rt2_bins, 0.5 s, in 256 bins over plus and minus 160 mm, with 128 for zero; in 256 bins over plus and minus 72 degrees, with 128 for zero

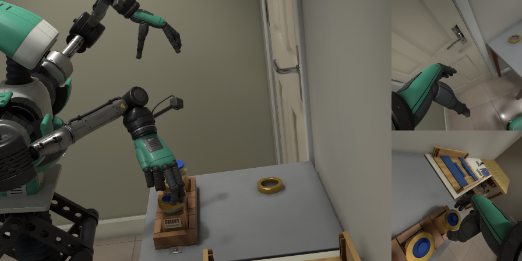R 404 -370 1022, -1 1 -100, 37 -93 -2, 64, tips 15 7 124, 24 86 125, 7 86 125, -10 40 65, -21 39 60. L 424 169 1221, 0 0 -100, -100 0 0, 96, tips 15 12 123, 21 -106 124, 4 -106 125, -13 -107 122, -28 -104 102. Base. Camera 451 -1587 1623, 3 93 -36, 99 -8 -14

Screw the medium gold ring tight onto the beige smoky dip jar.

0 129 127 129 128 128 232 84 128 128 128 128 128 128 128 128 128 128 128 128 128 128 128 128 128 128 128 128 128 0 128 128 128 128 128 128 128 128 128 128 128 128 128 128 128 128 128 128
